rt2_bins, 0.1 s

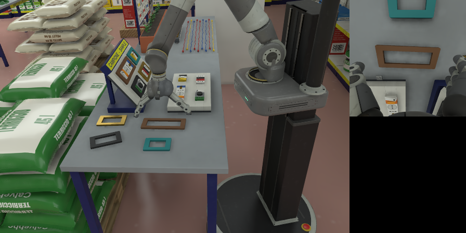R 485 -82 60, 1 0 -100, 96 -29 1, 152, tips 0 -116 159, 30 114 163, 0 114 162, -30 115 163. Base. Camera 567 1040 773, -10 -83 -55, -98 16 -7

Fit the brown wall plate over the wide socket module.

0 129 129 119 128 128 128 0 128 128 128 128 128 128 128 128 128 128 128 128 128 128 128
